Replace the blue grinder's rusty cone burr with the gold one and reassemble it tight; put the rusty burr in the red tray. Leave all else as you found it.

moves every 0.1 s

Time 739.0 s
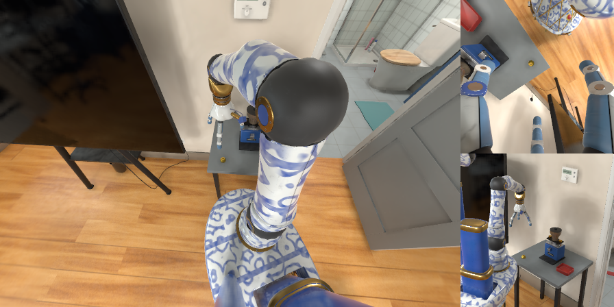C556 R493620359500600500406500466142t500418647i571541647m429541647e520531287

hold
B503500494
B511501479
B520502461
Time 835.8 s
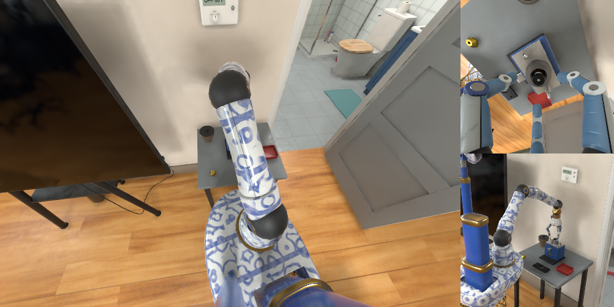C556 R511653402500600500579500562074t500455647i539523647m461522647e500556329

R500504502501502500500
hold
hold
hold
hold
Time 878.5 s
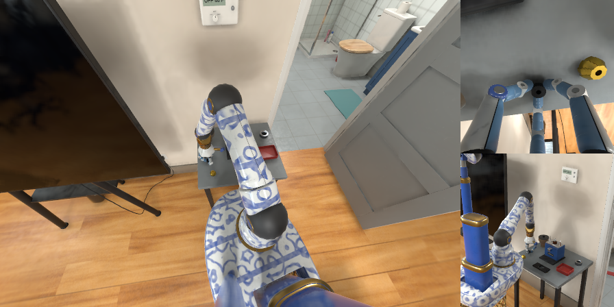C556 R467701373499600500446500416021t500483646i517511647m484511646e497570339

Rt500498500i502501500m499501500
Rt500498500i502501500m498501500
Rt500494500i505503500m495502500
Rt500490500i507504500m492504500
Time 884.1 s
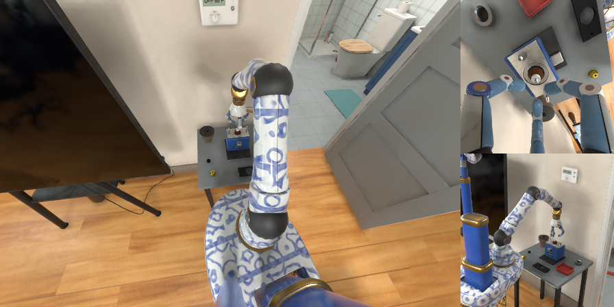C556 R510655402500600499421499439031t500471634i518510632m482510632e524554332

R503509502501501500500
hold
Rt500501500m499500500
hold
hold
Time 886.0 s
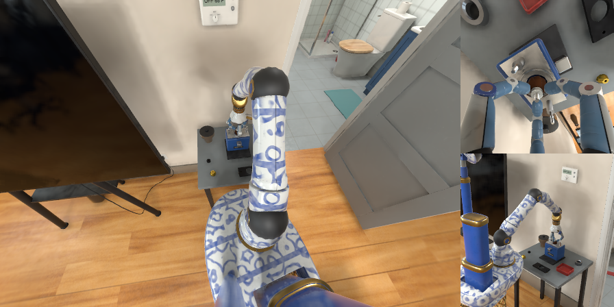C556 R511667402500600500421500439024t500480633i518510633m482510633e524558336

Rt500504500i495497500m505497500
Rt500503500i495497500m505497500
Rt500503500i495497500m505497500
Rt500504500i495497500m505497500
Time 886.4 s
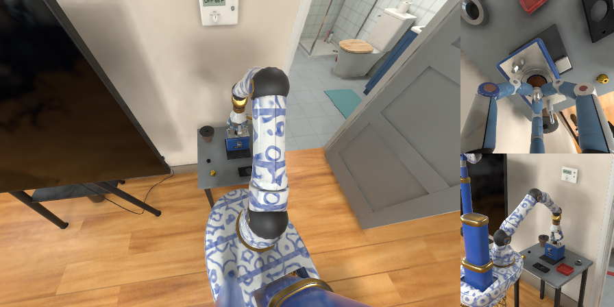C556 R511666402500600500421500439016t500483633i514507634m486508634e524558336

Rt500500499i498499498m502499498
Rt500502498i495498496m505497496
Rt500503496i492496493m508496493
Rt500504497
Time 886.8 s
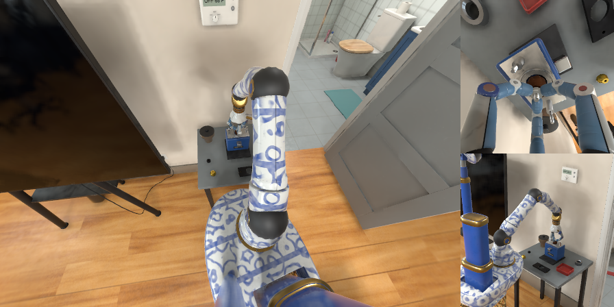C556 R511667402500600500421500439013t500484632i512507632m488507632e524558336

hold
Ri494497496m506496496
hold
hold
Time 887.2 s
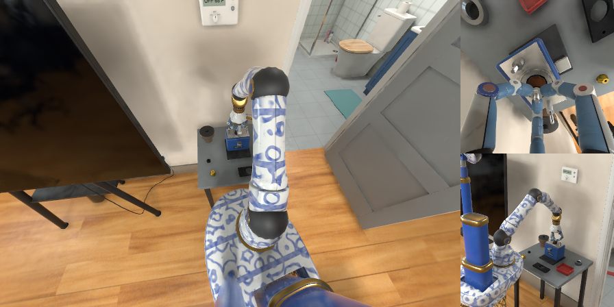C556 R511667402500600500421500439013t500484631i512507632m488507632e524558336

R501494501
R501488501
R500484500
R500483500499501500500
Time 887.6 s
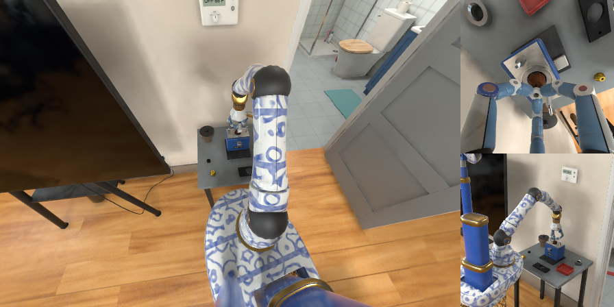C556 R511662402500600500420500439013t500484631i512507632m488507632e524556335

R500481499499502500500
R498480494500503500500
R494481480500506500500
R489485464500509500500
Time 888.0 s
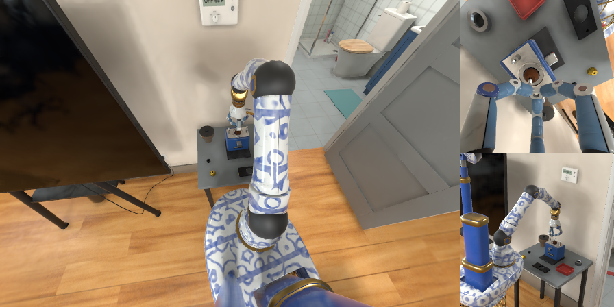C556 R509654397500600500416500445013t500484631i512507632m488507632e524551329

R486492453500509500500
R485501449499509500500
R485514450499510500500
R486525454499510500500
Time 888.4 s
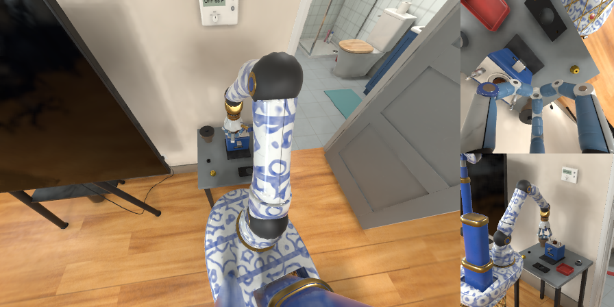C556 R503657376500600501410500457013t500484631i512507632m488507632e521542317

R488533458499510500500
R489539462499509500500
R490544468499509500500t500504498i495496497
R492548473499509500500
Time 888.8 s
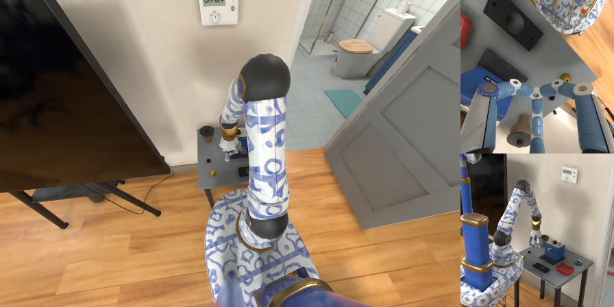C556 R498674361500600500405500470013t500484631i512506632m488507632e516543318

R494550477500509500500
R494550480500509500500
R496547485500509500500
R498543490500508500500
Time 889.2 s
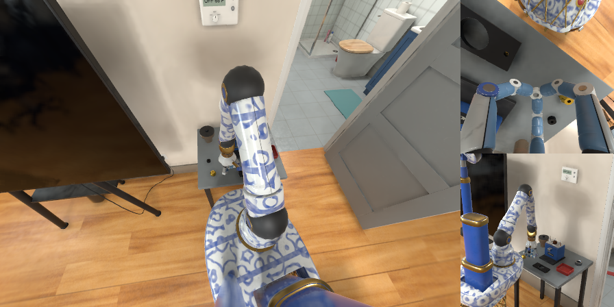C556 R497695354501600499401500483013t500484632i513506632m488507632e508553329

R499533495501505501500
R499522498501503501500
R500514500
R500510500i494497496m505496497
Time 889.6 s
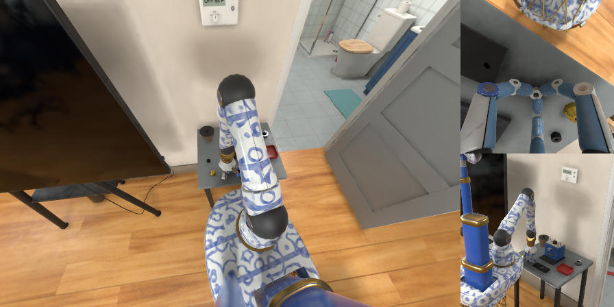C556 R496704353500600499401500487013t500484632i513506632m488507632e504562336

R501506500
hold
hold
hold
Rt500502499i497498499m503498499
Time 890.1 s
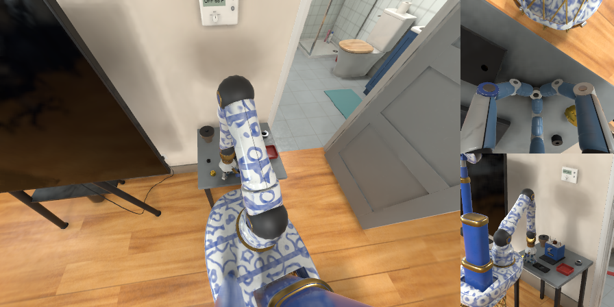C556 R496706353500600500401500487013t500484632i512506632m488507632e504563337

Rt500501500i499500500m501500500
Rt500499500i501500500m499500500
Rt500498499i501501499m499501499
Rt500497499i502501499m498501499
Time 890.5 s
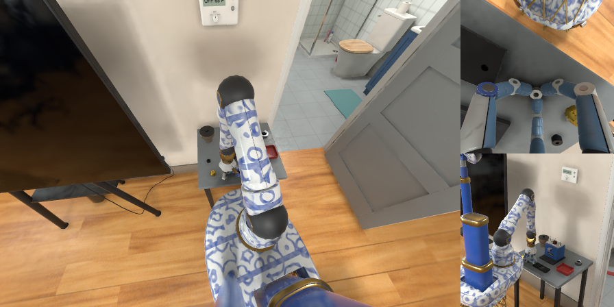C556 R496705353500600500401500487016t500482632i514507632m487508633e504563337

Rt500497500i502501500m498501500
Rt500494501i506504500m494504500
Rt500496501
Ri504503500
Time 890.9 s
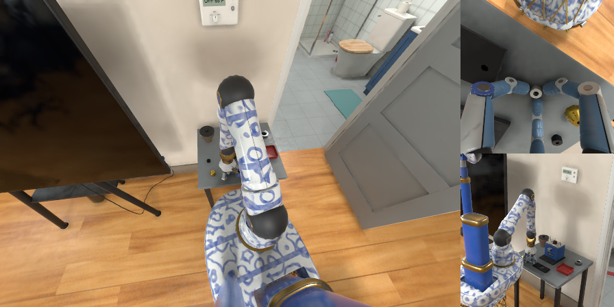C556 R496705353500600500401500487027t500477632i518510632m482510632e504563337

Ri502502501
hold
hold
R500494500
R500487500500501500500t500498500i503501500m497501500
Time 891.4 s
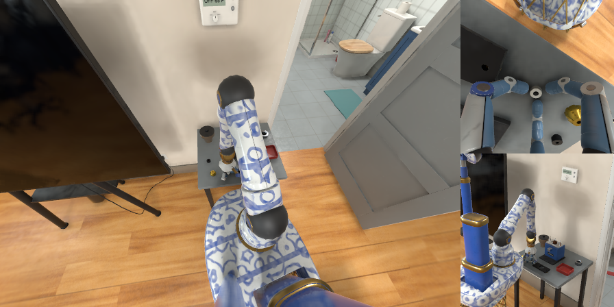C556 R496705353500600500401500487030t500476632i520512633m480512632e504562336

R500479500500503500500t500492500i507504500m492504500
R500472502500504500500i507504500
R502462507500506499500e507473474
R503455511500508499500e509471470
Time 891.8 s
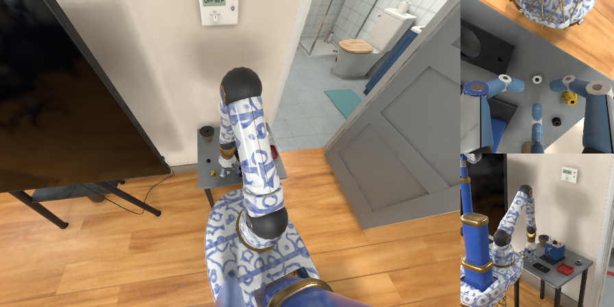C556 R497693354500600500400500493045t500469632i526515633m473515632e507553328

R504452515499509500500e513473471
R506452520499509500500e513478474
R507454523499509500500
R507455526500509500500
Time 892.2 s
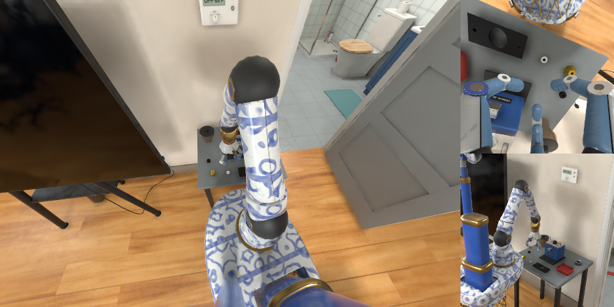C556 R499672362500600500400500506047t500468632i527516633m472516632e512543317

R509458531500509500500
R511463535500509500500
R512469540499509500500
R513475544499509500500
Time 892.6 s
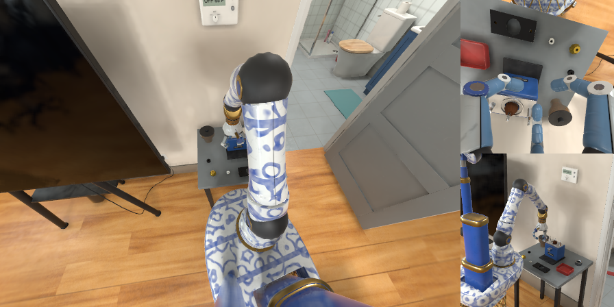C556 R502658374500600500402500518047t500468632i527516633m472516632e515541315

R514485548500509499500
R515495549501509499500
R514504546501509500500
R512510539500509500500
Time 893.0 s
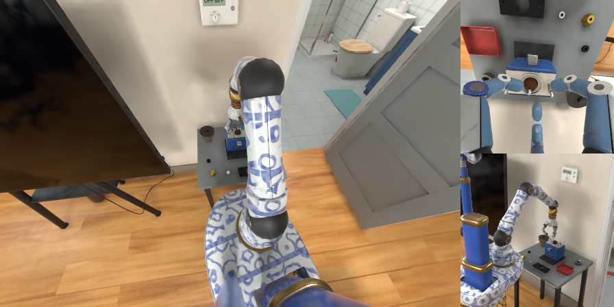C556 R508653393500600499405500530047t500468632i527516633m472516632e516549326

R508513525501507500500
R503513511501504500500
R501508503501502500500
hold
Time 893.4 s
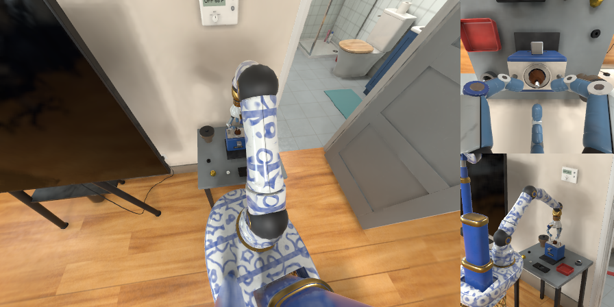C556 R511658402500600499408500539047t500468632i527516633m472516632e516554332

R500501500
hold
hold
hold
hold
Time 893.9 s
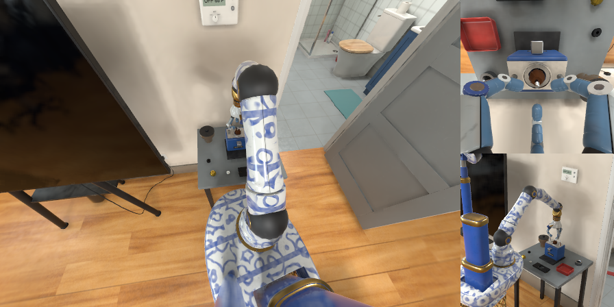C556 R511658402500600500408500539047t500468632i527516633m472516632e516554332

R500507500
R501514500
R501520501
R500522500501499500500
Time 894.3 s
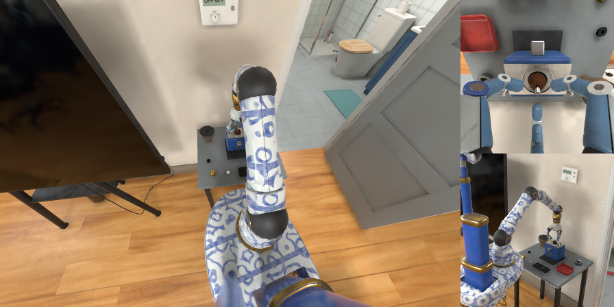C556 R511664403500600499408500539047t500468632i527516633m472516632e516556334

R500522500
R500519500
R500514500
R500510500
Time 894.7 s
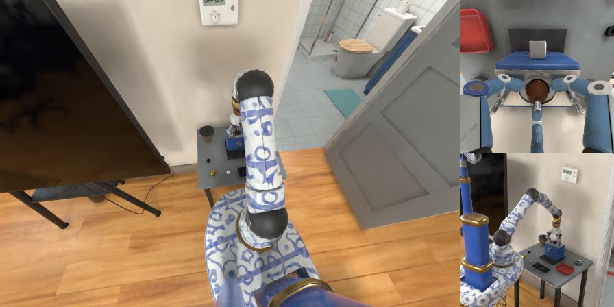C556 R511671403500600500408500538047t500468632i527516632m473515632e516560337

hold
Rt500502501i498499501m502499501
Rt500504501i496498501m504498501
hold
Ri497498501m504498501
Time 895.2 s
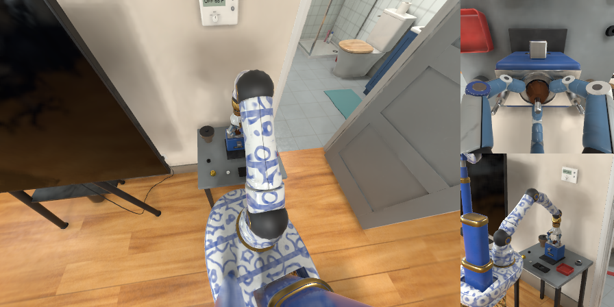C556 R511671403500600501408500538040t500472632i524514632m476514632e516560337

Rt500504501i496498501m503498501
Rt500504501i496498501m503498501
Ri500500501m503498501
Rt500498501m504498501
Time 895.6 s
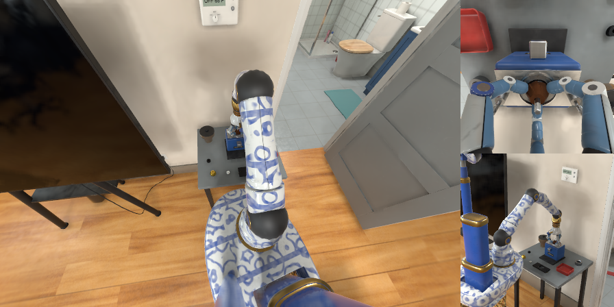C556 R511671403500600500408500538032t500476632i521513632m479512632e515560337

Rt500501499i495497498m504498498
Rt500508496i486492492m512493492
R500504499t500514492i479488485m519489486
Rt500515492i479488485m520489485
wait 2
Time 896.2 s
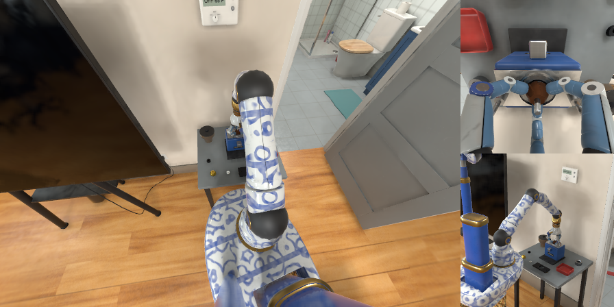C556 R511672403500600500408500538030t500476631i520512631m481511631e515560337

R500498499i479487485
R500493499
R500487500
R500484500
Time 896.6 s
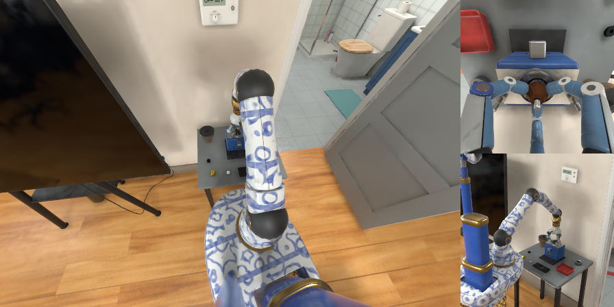C556 R511669402500600500408500538030t500476631i520512632m481511631e516559336

R500483500
R500484500
R501484500
R501483499
